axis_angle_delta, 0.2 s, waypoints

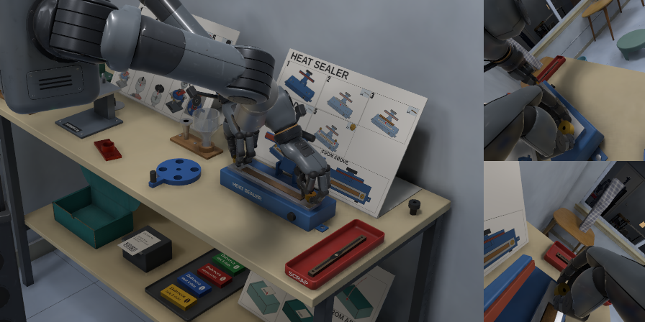R 593 -117 77, 1 -1 -100, 37 -93 1, 16, tips 18 29 123, 25 62 124, 6 61 123, -14 43 56. L 508 101 77, 2 -1 -100, -10 99 -1, 16, tips 16 -30 123, 25 -64 125, 6 -62 124, -14 -43 56. Base. Camera -170 -1378 1001, 37 79 -50, 91 -41 2

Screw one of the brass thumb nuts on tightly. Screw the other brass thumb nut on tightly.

right position: -0.2 -0.3 -0.1; rotation: 0.00 0.01 -1.00 34.6; gripper: 0.1; thumb: 0.1 2.0 -0.6; index: -0.1 -1.0 -0.3; middle: 0.0 -0.6 -0.3; ring: 0.0 -0.1 0.1
left position: -0.4 -0.1 -0.2; rotation: 0.02 0.01 -1.00 36.4; gripper: 0.1; thumb: 0.6 -1.9 -0.6; index: -0.1 1.5 -0.5; middle: 0.0 0.6 -0.3; ring: 0.0 0.1 0.1
base: 0.0 0.0 0.0
